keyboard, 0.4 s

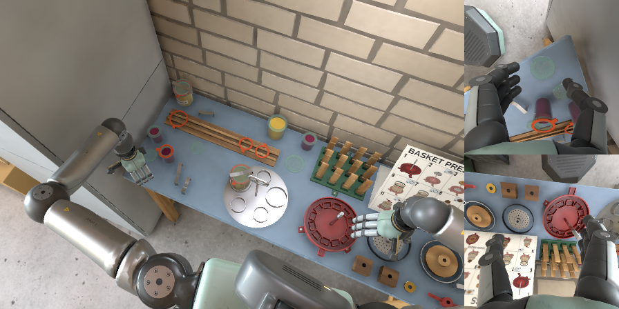R 421 1023 205, 0 100 -1, -97 0 24, 126, tips 0 -75 145, 23 74 147, 0 74 147, -23 74 147. L -365 1216 486, 0 100 -1, -54 1 84, 72, tips 0 46 145, 23 -44 147, 0 -44 147, -23 -43 147. Base. Camera 1291, -1 91 41, 100 1 0

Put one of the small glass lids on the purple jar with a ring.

L> f8 q2 x1
